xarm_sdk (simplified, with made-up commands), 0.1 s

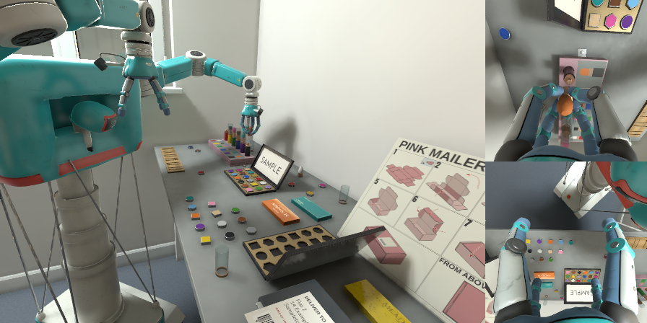R 289 26 306, 0 0 -100, 0 100 0, 126, tips 0 -73 123, 72 0 123, 0 72 123, -72 0 123. L 393 582 150, -1 1 -100, 3 -100 -1, 15, tips 0 13 122, 14 0 123, 0 -15 123, -14 0 122. Base. Camera 775 -503 402, -34 88 -33, 93 37 4
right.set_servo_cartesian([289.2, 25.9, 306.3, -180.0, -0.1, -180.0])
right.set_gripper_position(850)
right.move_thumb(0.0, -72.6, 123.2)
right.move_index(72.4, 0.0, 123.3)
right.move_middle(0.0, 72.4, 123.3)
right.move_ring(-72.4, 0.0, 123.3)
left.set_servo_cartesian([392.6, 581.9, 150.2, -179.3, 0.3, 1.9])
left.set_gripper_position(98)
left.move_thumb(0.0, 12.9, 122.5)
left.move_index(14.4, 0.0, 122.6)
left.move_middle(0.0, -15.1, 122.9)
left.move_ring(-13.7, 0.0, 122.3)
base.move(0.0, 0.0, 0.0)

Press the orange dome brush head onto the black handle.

right.set_servo_cartesian([289.5, 25.9, 306.3, -180.0, -0.1, -180.0])
left.set_servo_cartesian([390.3, 576.2, 139.9, -179.8, 0.3, -0.1])
left.set_gripper_position(2)
left.move_thumb(0.0, -9.9, 106.7)
left.move_index(-18.4, 0.0, 97.8)
left.move_middle(0.0, 17.9, 98.0)
left.move_ring(17.2, 0.0, 99.3)
base.move(-0.1, 0.0, 0.0)
